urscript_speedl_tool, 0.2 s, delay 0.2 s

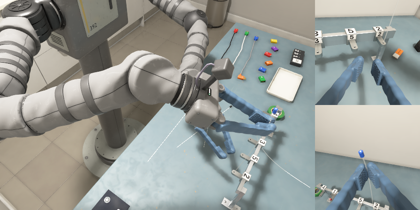R 212 371 249, 92 36 -17, -18 -2 -98, 0. L 210 630 327, 45 42 -78, -87 0 -50, 16. Camera 750, 0 78 63, 100 0 0

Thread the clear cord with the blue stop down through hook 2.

speedl(in_tool([-0.180, -0.038, 0.024, -0.04, 0.15, -0.10]), a=5) # right
rq_move(255) # right
speedl(in_tool([-0.076, -0.087, -0.110, 0.18, -0.28, -0.24]), a=5) # left
rq_move(231) # left
